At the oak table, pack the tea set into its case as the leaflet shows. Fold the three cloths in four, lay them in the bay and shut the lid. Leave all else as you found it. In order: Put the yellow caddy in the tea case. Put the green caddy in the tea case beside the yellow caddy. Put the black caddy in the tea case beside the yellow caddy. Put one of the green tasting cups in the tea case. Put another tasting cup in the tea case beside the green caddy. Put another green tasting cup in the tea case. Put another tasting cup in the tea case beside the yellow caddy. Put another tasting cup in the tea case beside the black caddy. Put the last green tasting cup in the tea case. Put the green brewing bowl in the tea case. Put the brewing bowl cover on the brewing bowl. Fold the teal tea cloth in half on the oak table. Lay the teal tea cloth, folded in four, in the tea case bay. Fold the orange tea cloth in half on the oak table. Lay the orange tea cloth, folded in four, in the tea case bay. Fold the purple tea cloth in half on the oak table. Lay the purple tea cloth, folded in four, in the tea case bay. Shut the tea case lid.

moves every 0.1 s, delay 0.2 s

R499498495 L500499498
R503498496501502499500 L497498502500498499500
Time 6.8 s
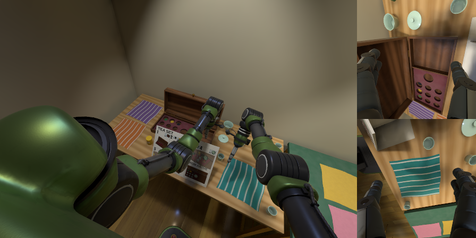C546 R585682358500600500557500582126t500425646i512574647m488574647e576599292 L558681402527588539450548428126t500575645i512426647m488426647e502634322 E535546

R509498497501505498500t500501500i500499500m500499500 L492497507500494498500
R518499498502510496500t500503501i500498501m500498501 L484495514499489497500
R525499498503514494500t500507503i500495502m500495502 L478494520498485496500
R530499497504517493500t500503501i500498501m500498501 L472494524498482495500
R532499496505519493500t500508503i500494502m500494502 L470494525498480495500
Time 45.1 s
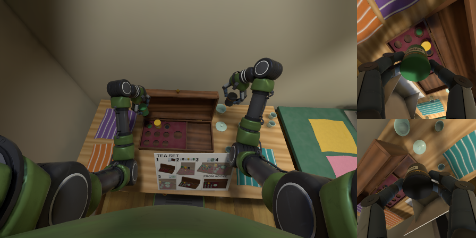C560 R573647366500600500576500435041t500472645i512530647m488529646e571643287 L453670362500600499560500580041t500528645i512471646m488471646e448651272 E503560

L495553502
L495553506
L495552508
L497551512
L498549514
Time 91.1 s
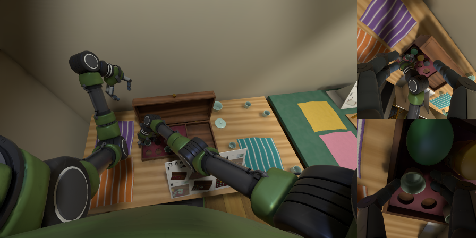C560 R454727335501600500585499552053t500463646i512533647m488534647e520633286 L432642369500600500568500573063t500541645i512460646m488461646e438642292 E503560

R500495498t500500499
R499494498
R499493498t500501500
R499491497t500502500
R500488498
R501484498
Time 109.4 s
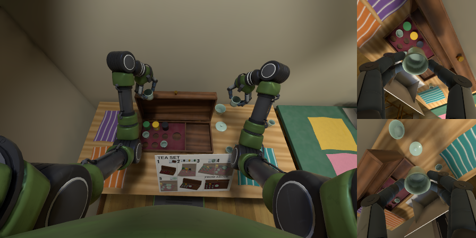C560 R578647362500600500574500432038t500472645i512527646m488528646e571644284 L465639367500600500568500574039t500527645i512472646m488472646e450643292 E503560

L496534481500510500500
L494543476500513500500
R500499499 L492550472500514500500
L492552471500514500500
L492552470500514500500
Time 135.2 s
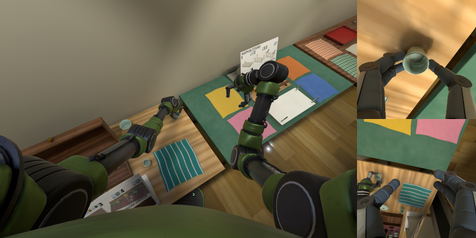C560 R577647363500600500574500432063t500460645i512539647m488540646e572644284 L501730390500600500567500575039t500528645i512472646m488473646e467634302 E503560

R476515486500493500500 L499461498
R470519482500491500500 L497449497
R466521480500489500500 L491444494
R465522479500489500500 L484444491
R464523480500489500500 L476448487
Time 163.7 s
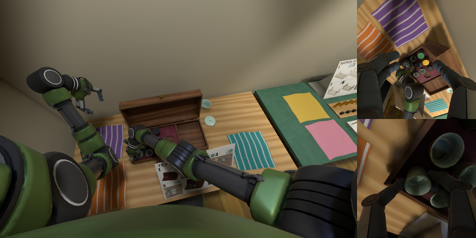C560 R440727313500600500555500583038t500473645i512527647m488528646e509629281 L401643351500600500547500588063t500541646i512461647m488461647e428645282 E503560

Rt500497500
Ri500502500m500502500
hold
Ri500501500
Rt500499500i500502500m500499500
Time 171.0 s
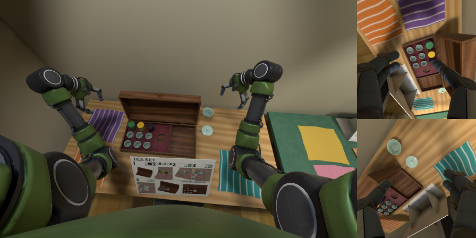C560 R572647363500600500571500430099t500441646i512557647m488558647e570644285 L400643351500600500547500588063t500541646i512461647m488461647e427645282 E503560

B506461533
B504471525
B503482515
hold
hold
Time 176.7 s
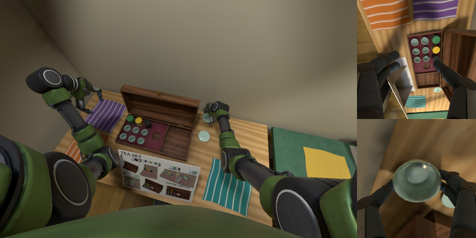C560 R559728382500600500538500408071t500456646i512545647m488544647e562645283 L400643351500600500547500588063t500541646i512461647m488461647e427645281 E503560

R505444480
R505446472500499500500
R502452466500495500500
R499458462499490500500
R494468461499484500500
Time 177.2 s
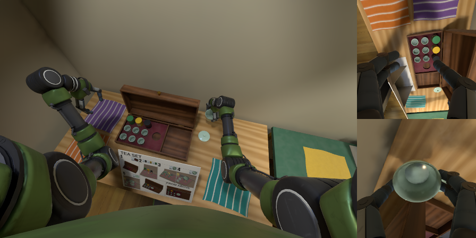C560 R560707376500600501539500408071t500456646i512545647m488544647e562649273 L400643351500600500547500588063t500541646i512461647m488461647e427645281 E503560

R491475462499481500500
R489481463499479500500
R488482464500479500500
R487483464500478500500
R487483464500478500500
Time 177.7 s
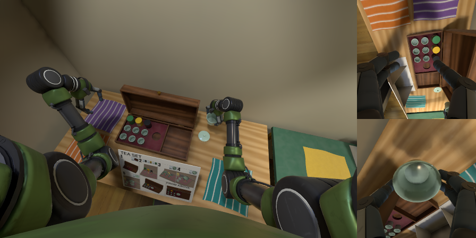C560 R557693360500600500558500419071t500456646i512544647m488544647e562653261 L400643351500600500547500588063t500541646i512461647m488461647e427645282 E503560

R485483466499479500500
R480483470499479501500
R468484481499479501500
R456484493499479500500
R448484503500480500500
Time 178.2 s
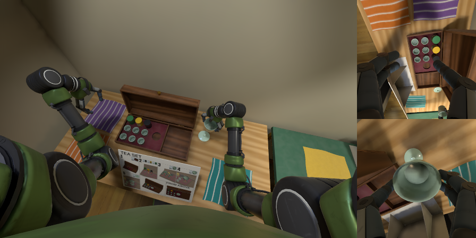C560 R551685345501600501581500442071t500456646i512544647m488544647e561654252 L400643351500600500547500588063t500541646i512461647m488461647e427645282 E503560

R443484507500480500500
R442484508499481501500
R441485508499481501500
R441487507500481501500
R441492506500481501500
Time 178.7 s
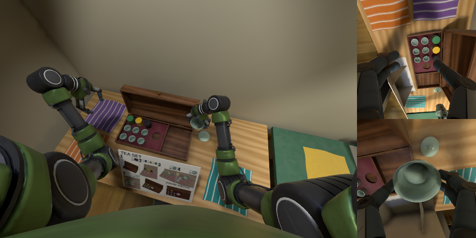C560 R528679345501600500595499470071t500456646i512544647m488544647e558653260 L400643351500600500547500588063t500541646i512461647m488461647e427645282 E503560

R441500504500481501500
R441507503500482501500
R442512501500483501500
R442513500500483501500
R442515500501483501500
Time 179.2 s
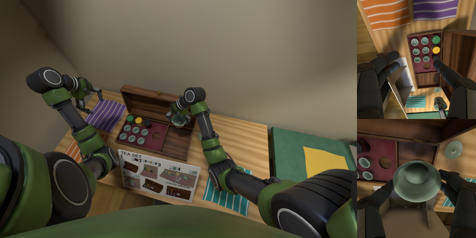C560 R502677348501600500600499498071t500456646i512544647m488544647e549649272 L400643351500600500547500588063t500541646i512461647m488461647e427645282 E503560

R444517500501484501500
R450526499501485500500
R458536497500487500500
R468546496500490501500
R476551495500492501500
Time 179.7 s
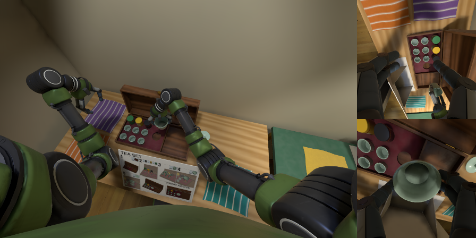C560 R476685349501600500597499523071t500456646i512544647m488544647e538644280 L401643351500600500547500588063t500541646i512461647m488461647e428645282 E503560

R484548495
R490541496501497501500
R495530497
R498520498
R500510499
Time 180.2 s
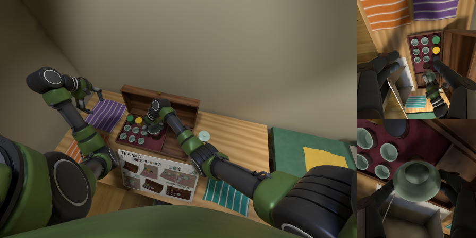C560 R465705347501600500594500535071t500456646i512544647m488544647e531640283 L401643351500600500547500588063t500541646i512461647m488461647e428645281 E503560

R500503499500500500500
R501500499
hold
hold
R501501499
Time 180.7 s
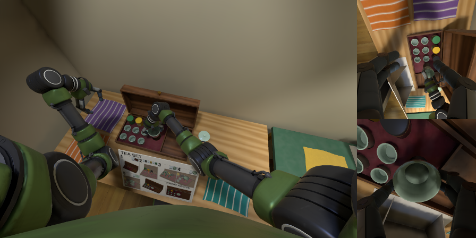C560 R464711347500600500594500535071t500456646i512544647m488544647e530639284 L401643351500600500547500588063t500541646i512461647m488461647e428645282 E503560

R501504499
R502507499
R502510499
R502512499
R502512500
R502512499
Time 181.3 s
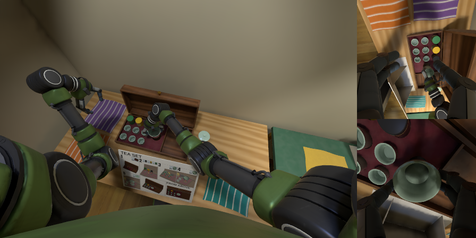C560 R465714347500600500594500535071t500456646i512544647m488544647e530639284 L401643351500600500547500588063t500541646i512461647m488461647e428645282 E503560

R503512499
R502513499
R502512499
R501512499
R501512499
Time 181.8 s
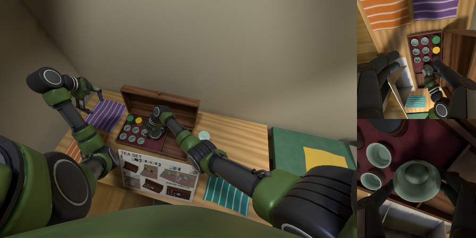C560 R465719347500600500594500535071t500456646i512544647m488544647e529637286 L401643351500600500547500588063t500541646i512461647m488461647e428645282 E503560

R501511499
R501509499
R501505499
R501503499
hold
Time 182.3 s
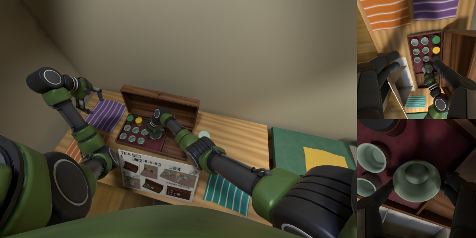C560 R465726347500600500594500535071t500456646i512544647m488544647e528635288 L401643351500600500547500588063t500541646i512461647m488461647e428645281 E503560

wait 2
Rt500508500i500494500m500494500
Rt500503500i500498500m500498500
Rt500499500i500501500m500501500
Rt500498500i500502500m500502500
Rt500497500i500503500m500503500
Rt500496500i500504500m500504500
Rt500495500i500504500m500504500
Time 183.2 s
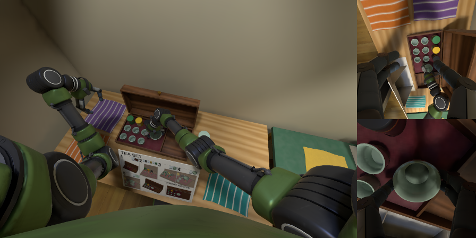C560 R465727347500600500594500535075t500454646i512546647m488545647e527635289 L401643351500600500547500588063t500541646i512461647m488461647e428645282 E503560

Ri500502500
Rt500498500
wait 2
Rt500496500i500504500m500505500
R501497499i500505500
R501496499t500496500
R501493499
R501485498
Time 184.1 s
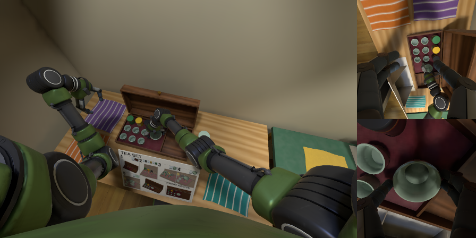C560 R465726347500600500594500535089t500446646i512552647m488552647e527635289 L401643351500600500547500588063t500541646i512461647m488461647e428645282 E503560

R502475498
R503461499t500504500i500498500m500497500
R506450500500502500500t500503500i500497500
R510443501500503500500t500504500i500496500m500495500
R514442501500504500500t500504500i500496500m500495500
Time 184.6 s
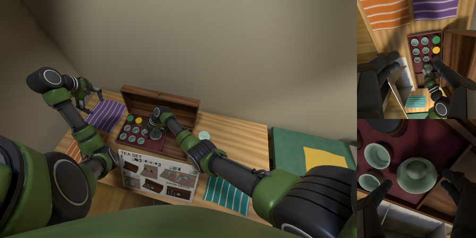C560 R465719347500600500594500535092t500445646i512554647m488554647e530638285 L401643351500600500547500588063t500541646i512461647m488461647e428645281 E503560

R517442501500505500500t500504500i500496500m500495500
R519443502500505500500t500504500i500492500m500495500
R528450501500507500500t500504500i500495500m500495500
R537458501500510500500t500504500i500495500m500495500
R548469499499513500500t500505500i500495500m500495500
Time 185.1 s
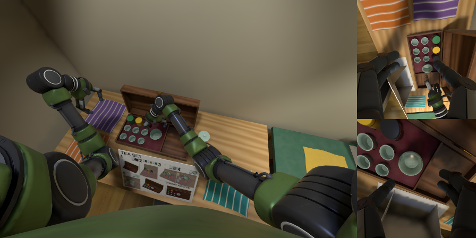C560 R471693348500600501596500529079t500451646i512548647m488547647e535642281 L401643351500600500547500588063t500541646i512461647m488461647e428645282 E503560

R554477498499514500500t500508500m500495500
R557483497499514500500t500505500i500495500m500495500
R558485497500515499500t500505500i500495500m500495500
R558487497500514499500t500505500i500495500m500495500
R559490497500513499500t500505500i500495500m500495500
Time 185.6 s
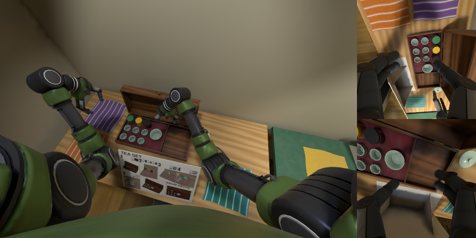C560 R491680349499600500599501511064t500459646i512541647m488540647e545647275 L401643351500600500547500588063t500541646i512461647m488461647e428645282 E503560

R559498496500510500500t500505500i500495500m500495500
R558508496500507500500t500505500i500495500m500495500
R557517495t500502500i500499500m500499500
R556521495t500505499i500496499m500496499
R555523495t500502500i500499500m500499500
